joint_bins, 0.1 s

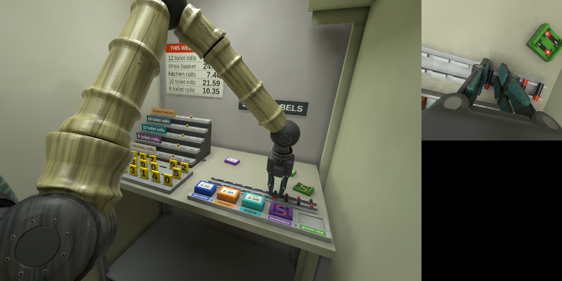R joints 147 15 -75 120 63 -41 -82, 322 -781 877, 20 -16 -97, -63 -78 0, 22. Torso joints 467. Camera -212 -368 1249, 92 -26 -30, -26 -96 4

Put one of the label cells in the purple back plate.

128 128 128 128 128 128 128 49 128
